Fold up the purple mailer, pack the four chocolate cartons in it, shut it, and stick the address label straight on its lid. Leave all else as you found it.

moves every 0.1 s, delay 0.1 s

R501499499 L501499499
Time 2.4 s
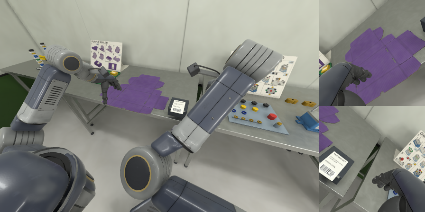C543 R550573331500600500530500596096t515488623i521606624m504606625r487607622l472604602e495567270 L443581358500600500470500405096t515512623i521394624m504394625r487393622l472396602e390579292 E517543

Lt507496501i500497499m500499500
Lt537473501i501491496m500491499r500496499
Lt558443487i503475486m500478495r498487495l497496497
R500500498 Lt551418467i505469479m500461483r496472485l494491493
Lt512411453i505470475m500464479r496469480l490484486
Lt487437463i503484485r497478484l491484485
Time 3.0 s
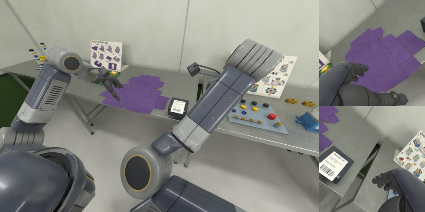C543 R550573331500600500530500595096t515488623i521606624m504606625r487607622l472604602e495567270 L443581358500600500470500405075t573462613i524373613m504371620r486379616l470394601e390579293 E517543

Lt479467481m500490491r498488489l493487486
Lt486489495i500497496l497494493
Lt492495498i500499498l498496495
Rt507504501i500503499m500501500 Lm501499499l499498497
Rt537527501i501509496m500509499r500504499 Li500500499m501498498
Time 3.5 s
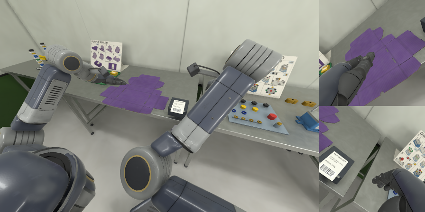C543 R549573331500600500530500595096t515488623i521606624m504606625r487607622l472604602e494567270 L443581358500600500470500405031t558398576i526358599m504346602r482355598l461379588e390579293 E517543

Rt558557487i503525486m500522495r499513495l497504497 Lt499499499i500499499l499498497
Rt551582467i505531479m500539482r497528485l494509493 Li500499499
Rt512589453i505530475m500536479r495531480l490516486
Rt487563462l491516485 Li500498498
Rt479533481i501506493m501510491r498511489l493513486 Li501498497
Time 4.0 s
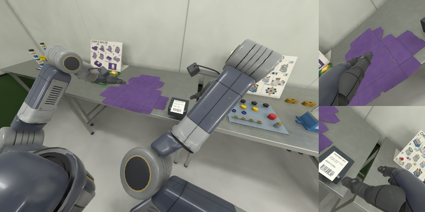C543 R549573331500600500530500595057t580568595i526637605m504644611r485633609l467611598e495567270 L443581358500600500470500405029t556396575i526359600m505346601r482355598l460379587e390579293 E517543

Rt487511495i500503496r499505495l497506493 Li500499498
Rt493504499r500503497l498504495
R502499499t495503500l499502497 Li500499499
R503498500502500500500t497502499 Li500499499
R506496502503500500500l499502497e505504506
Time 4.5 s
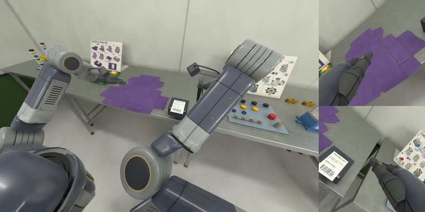C543 R550573331500600500530500595030t557602576i526641601m505654602r482645598l460622587e495567271 L443581358500600500470500405029t556396575i526360601m505346601r482355598l460379587e390579293 E517543

R510493504505500499500t501500499e510507511 Li500499498
R513490507507500499500t501500499e510509512 Li501498497
R516488508509500498500e515510515
R518485508510499497500t499501500e519514518
R521482509511498496500e523515520 Li500499499
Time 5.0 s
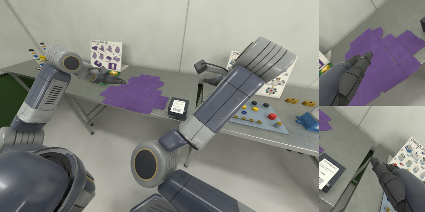C543 R555569335502599511530489595029t557603574i526641601m505654602r482645598l460621587e500570276 L443581358500600500470500405030t556396575i527357598m505346601r482355598l460379587e390579293 E517543

R523481509512498495500e527517521
R523479508513497493500t501500500e530519520
R522478507514495491500t499500500e534521519
R521478506513494489500t499501500e539522518
R519480504512493487500e544524516
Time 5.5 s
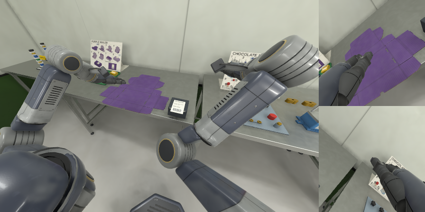C543 R567558342513593534521464591028t557604574i526641601m505654602r482645598l460621587e515580287 L443582358500600500470500405030t556396575i527356597m505346601r482355598l460379587e390579292 E517543

R516481503511492486500e548524513
R513482502510491485500t501500500e550523509
R509484502509491485500t500499500e553522505
R504488503507492486500t500500501e555520501
R499493504505492488500t497501500e556519496
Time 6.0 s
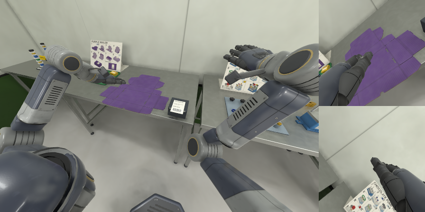C543 R576547345531578554494445583029t557603574i526641601m505654602r482645598l460621587e542592293 L442582358500600500470500405030t556396575i527356597m505346601r482355598l460379587e390579292 E517543

R495499506504492490500t493503500e555517491
R492506507502493493500t495502500l500502497e552515487
R491515508499493495500t499500500e550512484
R491524508496493498500t501500500e548510480
R492532507493494501500t503499500e543509478
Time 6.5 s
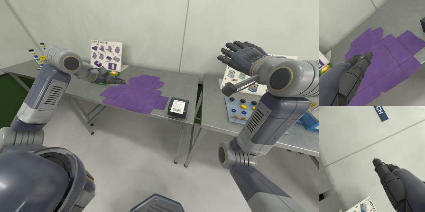C543 R573548349536570562473445579027t552605575i526641600m505654602r482645598l460621587e572601288 L442581358500600500470500405030t556396575i527356597m505346601r482355598l460379587e390579292 E517543

R493539504491495503500t503499500e539509475
R495545501490495504500e536509473
R497549498488496506500e533508472
R498550494487497508500e529506472
R499550491486498509500e524506472
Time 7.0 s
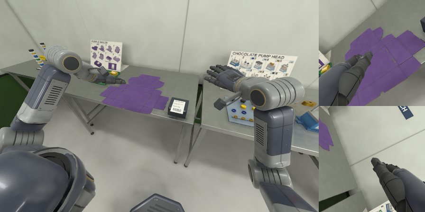C543 R569572351527582551468458585028t556604574i526641600m505654602r482645598l461621587e593605274 L442581358500600500470500405030t556396575i527356597m505346601r482355598l460379587e390579292 E517543

R499548488486499510500e520505473
R499545486487500510500e518505474
R500541485488501510500e515504476
R500536485489501510500e512503479
R499530486490501509500e509503482
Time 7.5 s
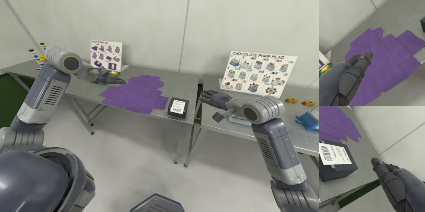C543 R567598344510595529473475593028t556604574i526641600m505654602r482645598l461621587e604608259 L442581358500600500470500405030t556396575i527356597m505346601r482355598l460379587e390579292 E517543

R499524487492501507500e506502486
R499519489494501506500e505501488
R499513492495501504500e504500492
R500508495497501502500e502500496
R500503497499501501500
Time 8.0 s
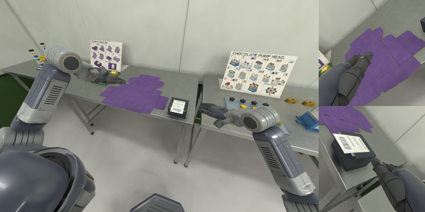C543 R566612338498599514477486596028t556604574i526641600m505654602r482645598l461621587e607609251 L442581358500600500470500405030t556396575i527356597m505346601r482355598l460379587e390579292 E517543

hold
hold
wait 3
R501499498
hold
hold
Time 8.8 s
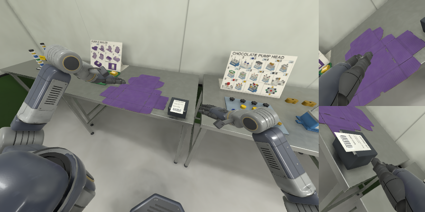C543 R566612337497599513478486597028t556604574i526641600m505654602r482645598l461621587e608609251 L442581358500600500470500405030t556396575i527356597m505346601r482355598l460379587e390579292 E517543

L511517494502501500500
L523537489504502499500
L529548486504503499500e507540485
L532552484505503499500e510542481
L535555484505503498500e514546478
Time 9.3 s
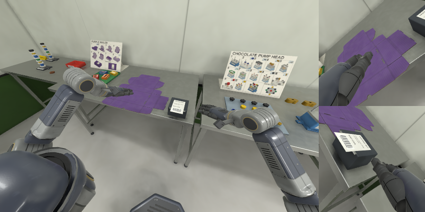C543 R566612337497599513478486597028t556604574i526641600m505654602r482645598l461621587e608610251 L452598354501600505467505406030t556396575i527356597m505346601r482355598l460379587e392591288 E517543

L535556484504504498500e519546475
L534555484504504498500e521543472
L532550485504503498500e521537471
L522534489502502499500e516524480
L511517494501501500500
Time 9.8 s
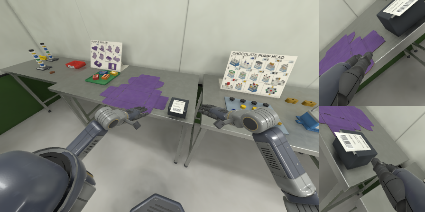C543 R566612337497599513478486597028t556604574i526641600m505654602r482645598l461621587e607610251 L471627346506599512462513409030t556396575i527356597m505346601r482355598l460379587e402614274 E517543

L503506497
L500501499
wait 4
L500499499
L500499498
hold
hold
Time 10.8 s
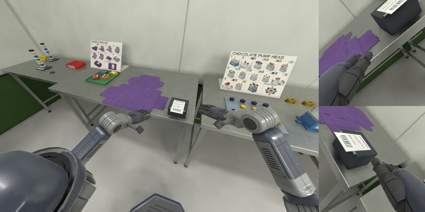C543 R566612337497599513478486597028t556604574i526641600m505654602r482645598l461621587e607610251 L472630345505599512461514409030t556396575i527356597m505346601r482355598l460379587e404617271 E517543

hold
B500502500
B502507498
B504515496
B506524494
B507532492
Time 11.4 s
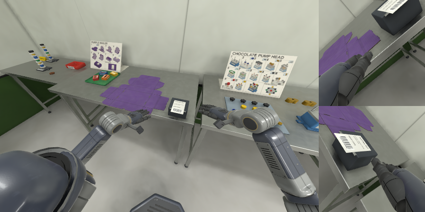C543 R566612337497599514478486597028t556604574i526641600m505654602r482645598l461621587e606610251 L472630346505599513461514409030t556396575i527356597m505346601r482355598l460379587e403618272 E517543

B509538490
B511544488
B513550487
B514556486
B515560485
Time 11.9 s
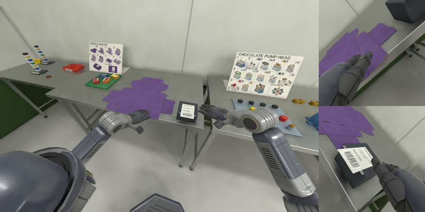C543 R566612337497599514478486597028t556604574i526641600m505654602r482645598l461621587e607610251 L472630346505599513461514409030t556396575i527356597m505346601r482355598l460379587e403618272 E517543

B516563484
B516565483
B517566482
B517567482
B517567483
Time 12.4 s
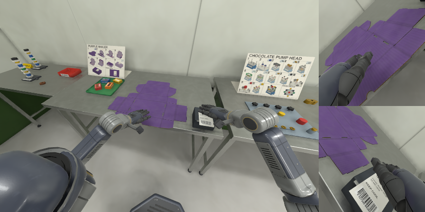C543 R566612337497599514478486597028t556604574i526641600m505654602r482645598l461621587e607610251 L472630345505599512461514409030t556396575i527356597m505346601r482355598l460379587e404617271 E517543

B516565483
B516563484
B515559485
B514555486
B512550487
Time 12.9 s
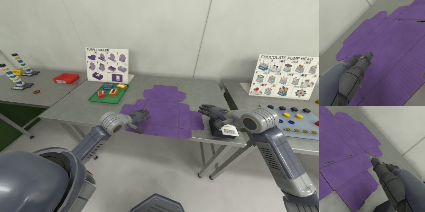C543 R566612337498599513478486597028t556604574i526641600m505654602r482645598l461621587e608610251 L472630345506599512461513409030t556396575i527356597m505346601r482355598l460379587e404617271 E517543

B511545488
B509538490
B508531492
B506524494
B504516496
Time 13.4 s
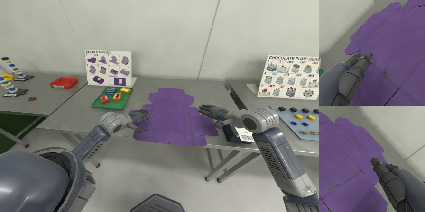C543 R566612337498599513478486597028t556604574i526641600m505654602r482645598l461621587e608610250 L473630345506599512461513409030t556396575i527356597m505346601r482355598l460379587e405617271 E517543

B502508498
R501499498
hold
hold
hold
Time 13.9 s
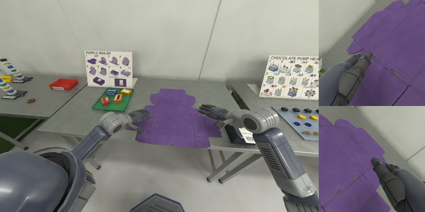C543 R566612337497599514478486597028t556604574i526641600m505654602r482645598l461621587e607610251 L472630345505599512461514409030t556396575i527356597m505346601r482355598l460379587e404617271 E517543

R499503500
R500521499500500501500
R502539499
R502539499
R500529498
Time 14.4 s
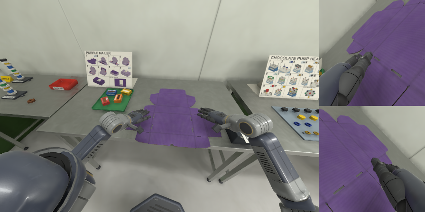C543 R566621337496599513479486597028t556604574i526641600m505654602r482645598l461621587e604615246 L472630345505599512461513409030t556396575i527356597m505346601r482355598l460379587e404617271 E517543

R500515499
R500504499500500499500
hold
hold
hold
